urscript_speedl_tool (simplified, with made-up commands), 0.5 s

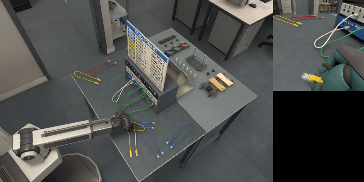R -167 1341 744, -51 86 9, 18 1 98, 0, tips 16 38 122, 16 62 122, 7 33 70, -8 29 64, -17 31 57. Base. Camera 1400, 0 80 59, 100 0 0

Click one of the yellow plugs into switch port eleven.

speedl(in_tool([0.006, -0.023, -0.102, -0.12, 0.13, 0.15]), a=5)
rq_move(255)
set_thumb([0.000, 0.000, 0.000])
set_index([0.000, 0.000, 0.000])
set_middle([0.000, 0.000, 0.000])
set_ring([0.000, 0.000, 0.000])
set_little([0.000, 0.000, 0.000])
set_base([0.000, 0.000, 0.000])
